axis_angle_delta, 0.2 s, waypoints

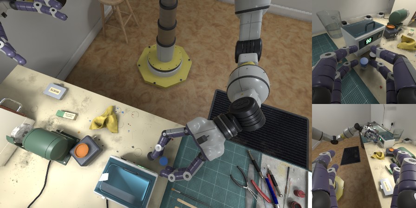R 715 -324 276, 18 93 -33, 97 -22 -8, 202, tips 29 -117 235, 29 116 235, -29 116 235, -29 -116 235. L 1000 239 65, 63 -65 -42, -71 -70 0, 43, tips 29 34 235, 29 -34 234, -29 -34 234, -29 34 234. Camera 1024 222 682, -36 -12 -92, -29 96 -1

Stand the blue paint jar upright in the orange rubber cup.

right position: 0.0 0.0 0.0
left position: 0.0 0.0 -0.1; rotation: 0.59 0.44 0.67 0.1; gripper: 3.3; thumb: 0.0 -0.5 0.0; index: 0.0 0.5 0.0; middle: 0.0 0.5 0.0; ring: 0.0 -0.4 0.0
